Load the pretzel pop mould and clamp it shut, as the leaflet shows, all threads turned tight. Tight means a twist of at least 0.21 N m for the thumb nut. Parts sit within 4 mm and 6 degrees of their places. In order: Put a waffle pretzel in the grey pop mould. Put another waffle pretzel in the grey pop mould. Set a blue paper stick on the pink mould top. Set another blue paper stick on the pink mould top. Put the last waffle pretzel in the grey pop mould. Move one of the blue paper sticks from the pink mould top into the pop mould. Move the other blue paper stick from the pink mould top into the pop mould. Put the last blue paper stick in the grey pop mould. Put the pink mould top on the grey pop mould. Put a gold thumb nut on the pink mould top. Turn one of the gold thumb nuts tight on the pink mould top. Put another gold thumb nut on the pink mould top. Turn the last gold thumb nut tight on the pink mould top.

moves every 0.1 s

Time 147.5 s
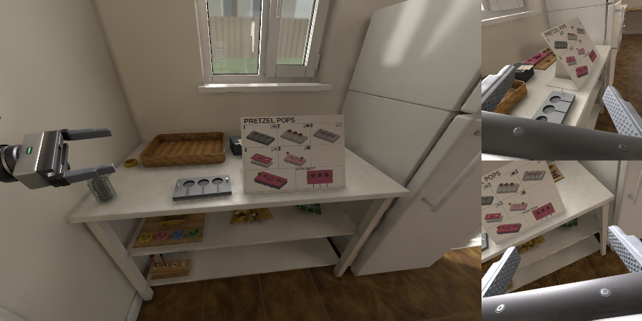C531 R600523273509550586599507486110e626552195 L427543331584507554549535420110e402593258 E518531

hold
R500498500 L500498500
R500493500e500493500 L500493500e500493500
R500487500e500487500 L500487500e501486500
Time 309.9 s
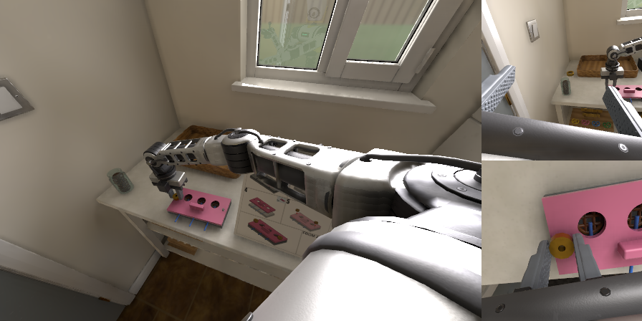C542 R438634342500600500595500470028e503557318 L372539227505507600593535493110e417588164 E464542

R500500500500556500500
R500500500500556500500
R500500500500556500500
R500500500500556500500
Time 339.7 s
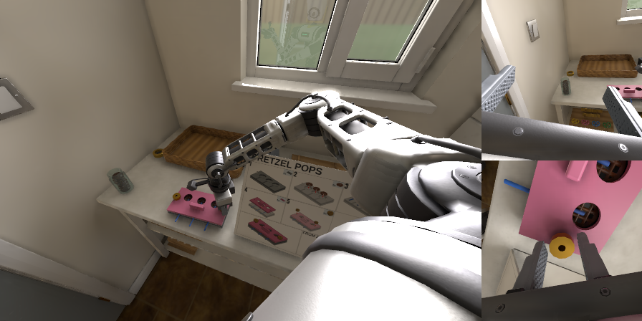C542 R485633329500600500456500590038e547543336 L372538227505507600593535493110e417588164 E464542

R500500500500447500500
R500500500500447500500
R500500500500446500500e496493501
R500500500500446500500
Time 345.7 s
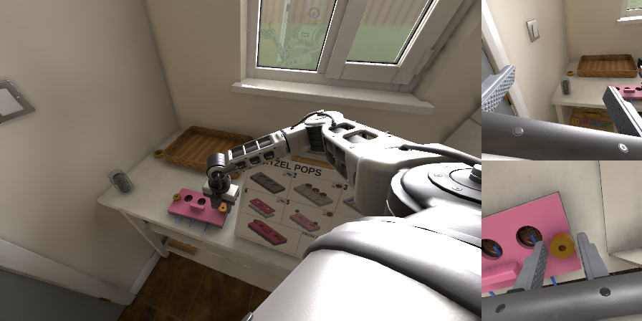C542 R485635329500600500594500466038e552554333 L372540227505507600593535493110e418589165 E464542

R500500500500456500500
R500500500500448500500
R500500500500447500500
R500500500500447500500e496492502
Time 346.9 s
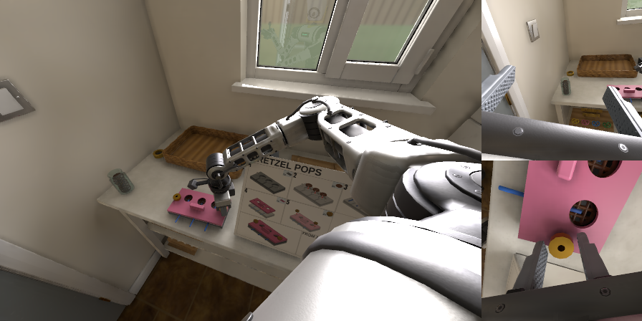C542 R485634329500600500465500594038e548546335 L372539227505507600593535493110e418589164 E464542

R500500500500447500500
R500500500500447500500e496494501
R500500500500447500500
R500500500500447500500
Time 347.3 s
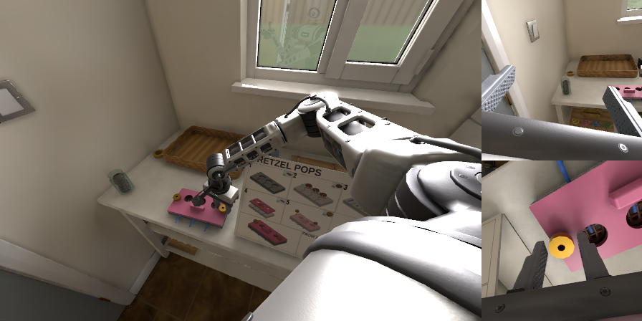C542 R485635329500600500409500542038e547544336 L372540227505507600593535493110e418589165 E464542

R500500500500447500500
R500500500500447500500e495493501
R500500500500447500500
R500500500500447499500
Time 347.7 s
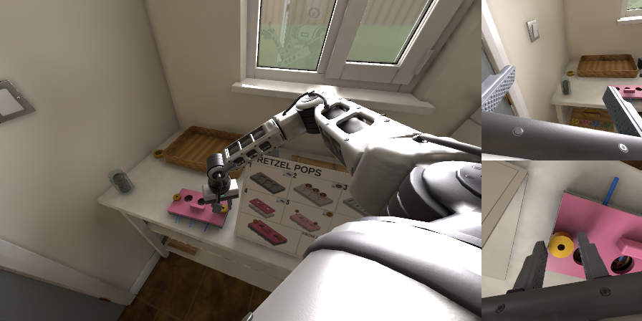C542 R484635329500600500406500465038e545541336 L372540227505507600593535493110e418589165 E464542

R500500500500447499500
R500500501500447500500
R500500500500450500500
R500500500500468500500
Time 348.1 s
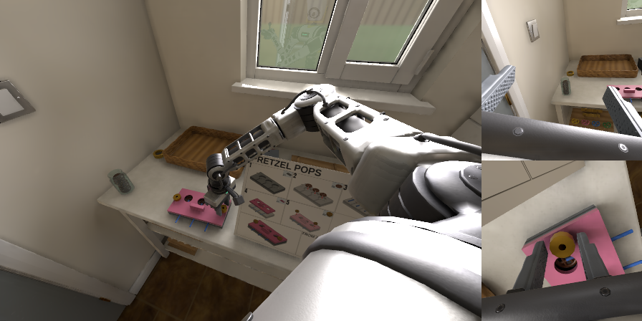C542 R485635329500600500456500410038e544540336 L372540227505507600593535493110e418589165 E464542

R500500500500488500500
hold
hold
R500500500500500500483
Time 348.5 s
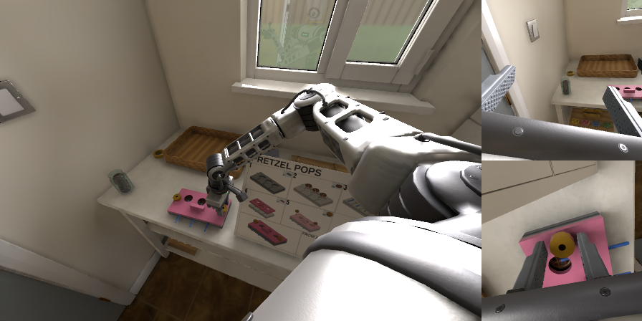C542 R485635329500600500466500406038e544540336 L372540227505507600593535493110e418589165 E464542

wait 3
R500500500500500500492
hold
hold
R500500500500522500500e498500500
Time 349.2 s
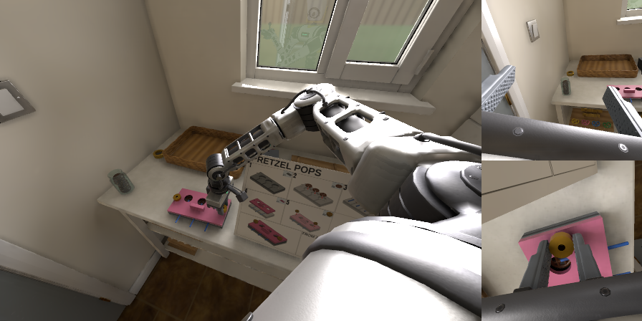C542 R484635329500600500464500407028e544540336 L372540227505507600593535493110e418589165 E464542

R500500500500543500500
R500500500500551500500
R500500500500551500500
R500500500500551500500
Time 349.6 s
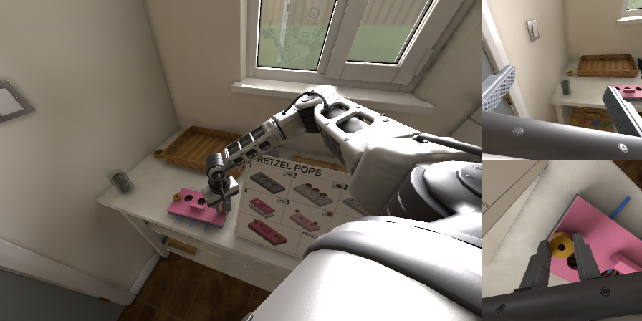C542 R485635329500600500410500456028e545541336 L372540227505507600593535493110e418589165 E464542

R500500499500552500500e501502500
R500500499500552500500
R500500499500552500500
R500500499500552500500
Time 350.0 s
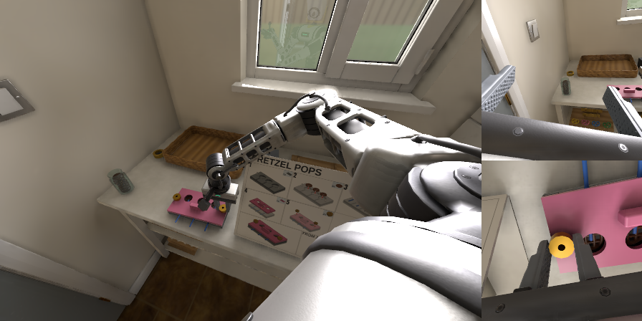C542 R485634329500600500405500531028e546543336 L372539227505507600593535493110e418589164 E464542

R500500499500551500500
R500500499500551500500
R500500499500552500500
R500500499500552500500e502504499
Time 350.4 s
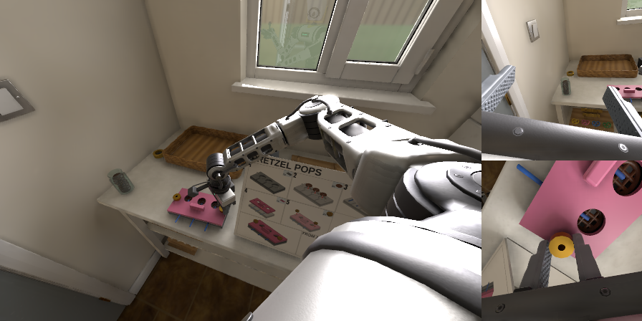C542 R485635329500600500452500588028e548546335 L372539227505507600593535493110e418589164 E464542

R500500499500551500500
R500500499500551500500
R500500500500552500500
R500500500500552500500e502504499
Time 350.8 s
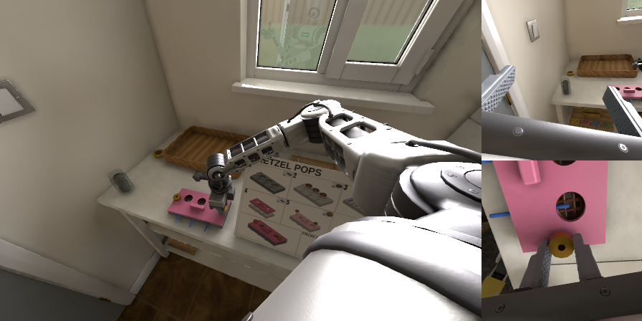C542 R485635329500600500526500597028e549548335 L372540227505507600593535493110e418589165 E464542

R500500500500552500500
R500500500500552500500
R500500500500552500500
R500500500500551500500
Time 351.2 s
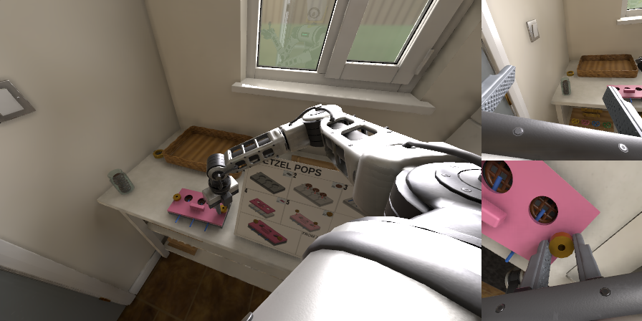C542 R485635329500600500586500552028e550550334 L372540227505507600593535493110e418589165 E464542

R500500500500548500500e501503499
R500500500500531500500
hold
hold
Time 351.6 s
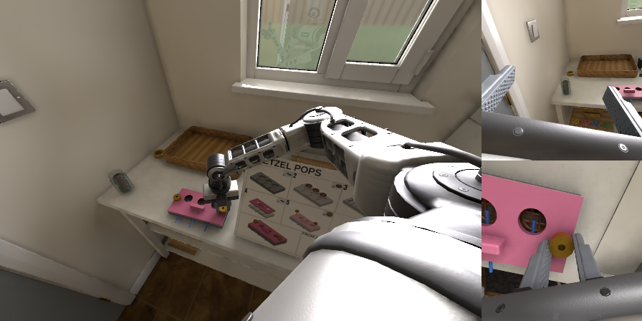C542 R485635329500600500598500518028e551551334 L372540227505507600593535493110e418589165 E464542

R500500500500500500500
hold
R500500500500500500510
hold
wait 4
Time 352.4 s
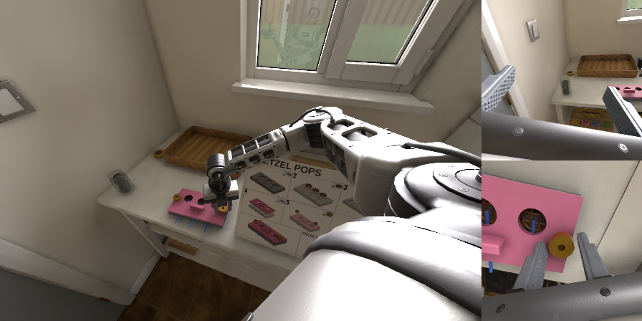C542 R485635329500600500598500518038e551551334 L372540227505507600593535493110e418589165 E464542

R500500500500479500500
R500500500500458500500
R500500500500449500500
R500500500500448500500
